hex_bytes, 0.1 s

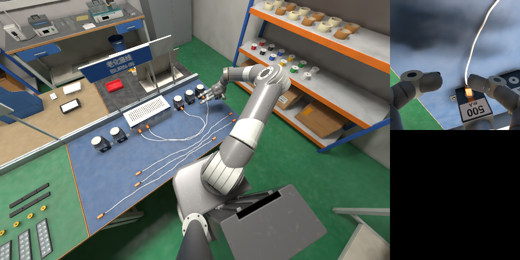R 151 817 777, -24 96 13, -93 -19 -32, 32, tips 0 -29 158, 30 124 157, 0 26 160, -30 124 157. Base. Camera 1698, 0 86 50, 100 0 0

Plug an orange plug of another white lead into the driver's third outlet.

86B7B27CC8447E18B6CAA800800800800800800800800800800800800800800800
